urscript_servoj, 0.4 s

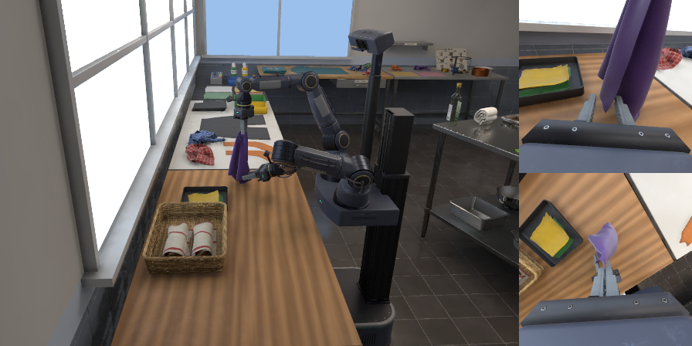R joints -30 34 -19 63 -9 90 48, 528 -138 291, 0 0 -100, -56 -83 0, 2. L joints -1 72 42 115 21 -72 -63, 516 -102 76, 87 -34 -37, -36 -93 0, 34. Torso joints 490. Base. Camera 616 1813 905, -8 -92 -39, -100 8 2
servoj([-0.5208, 0.5861, -0.3369, 1.1014, -0.1602, 1.5635, 0.8302]) # right
rq_move(250) # right
servoj([-0.0126, 1.2583, 0.7324, 1.9992, 0.3631, -1.2638, -1.0920]) # left
rq_move(176) # left
set_torso([0.490])
set_base([0.000, 0.000, 0.0000])

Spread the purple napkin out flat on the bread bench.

rq_move(245) # right
servoj([-0.0135, 1.2581, 0.7328, 1.9985, 0.3651, -1.2633, -1.0927]) # left
rq_move(255) # left
